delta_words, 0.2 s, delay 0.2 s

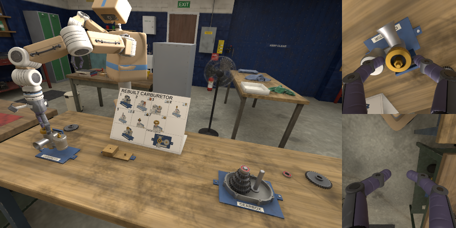R -734 251 1291, 0 100 0, -27 0 -96, 26, tips 0 -22 146, 0 21 147. L -553 404 609, 0 100 0, -78 0 63, 50, tips 0 34 146, 0 -33 147. Base. Camera 544, 2 44 90, 100 -5 0

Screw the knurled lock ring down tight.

R right 0 close 1t500501500i500500500 L near 1 ccw 51 open 1t500501500i500500500 B500500500
